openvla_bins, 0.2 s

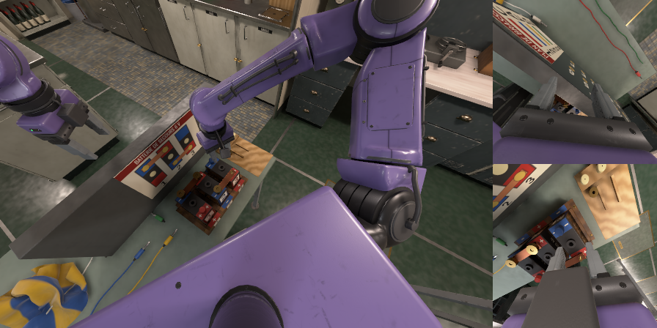R -88 -33 562, 0 48 88, 82 -50 27, 42. L -384 -54 417, 0 47 88, 2 -88 47, 66. Base. Head -27 62. Camera 666, 0 -47 -88

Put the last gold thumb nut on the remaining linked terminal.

131 104 152 128 108 90 113 128 128 128 128 128 128 179 128 128 128 128 128
